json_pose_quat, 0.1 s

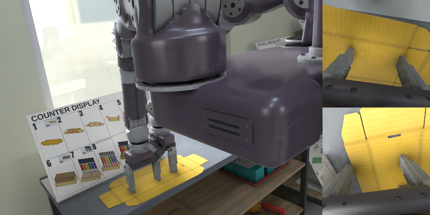R 511 -66 14, -1 1 -100, -100 3 1, 94. L 460 56 14, 0 0 -100, 2 100 0, 88. Base. Camera -239 431 502, 79 -54 -29, -59 -80 -11
{"right": {"position": [0.511, -0.066, 0.014], "rotation": [0.000, 0.697, -0.717, -0.006], "gripper": 0.094}, "left": {"position": [0.460, 0.056, 0.014], "rotation": [0.000, -0.010, -1.000, -0.001], "gripper": 0.088}, "base": [0.000, 0.000, 0.000]}

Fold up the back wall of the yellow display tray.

{"right": {"position": [0.507, -0.066, 0.018], "rotation": [0.005, 0.697, -0.717, -0.010]}, "left": {"position": [0.460, 0.056, 0.003], "rotation": [-0.001, -0.008, -1.000, -0.001]}}
